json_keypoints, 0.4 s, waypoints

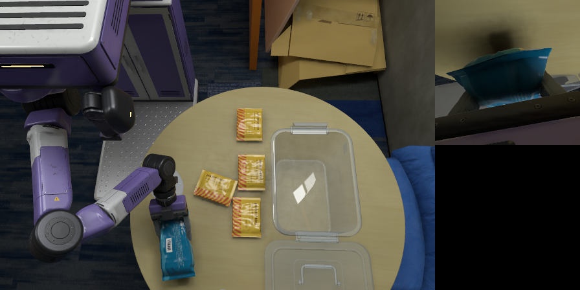R 631 308 55, 69 12 -71, -15 99 2, 80. Camera 773 517 1209, -38 -7 -92, -3 100 -6
{"arm": {"points": [548.6, 293.5, 140.5, 638.7, 258.8, 53.5, 623.8, 357.5, 55.9]}}

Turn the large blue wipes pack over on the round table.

{"arm": {"points": [561.2, 285.3, 201.7, 637.7, 275.8, 98.1, 637.3, 364.2, 133.4]}}
